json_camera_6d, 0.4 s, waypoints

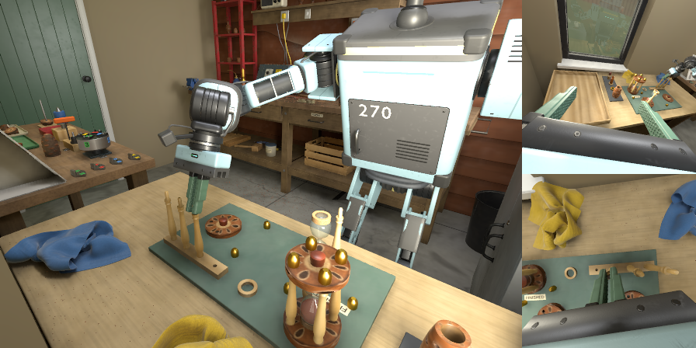R -139 68 577, -19 98 10, -85 -21 48, 6. L 639 -68 348, -82 49 -29, -50 -38 78, 110. Base. Camera 1230, -1 -91 -40
{"right": {"position": [-0.139, 0.068, 0.577], "rotation": [-0.493, -0.009, -0.870, -0.850, -0.209, 0.483], "gripper": 0.006}, "left": {"position": [0.639, -0.068, 0.348], "rotation": [-0.276, -0.786, -0.553, -0.496, -0.376, 0.783], "gripper": 0.110}, "base": [0.000, 0.000, 0.000]}

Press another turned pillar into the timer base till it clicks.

{"right": {"position": [-0.124, 0.047, 0.556], "rotation": [-0.482, -0.009, -0.876, -0.857, -0.205, 0.474], "gripper": 0.000}, "left": {"position": [0.639, -0.068, 0.348], "rotation": [-0.276, -0.786, -0.553, -0.496, -0.376, 0.783], "gripper": 0.110}, "base": [0.000, 0.000, 0.000]}
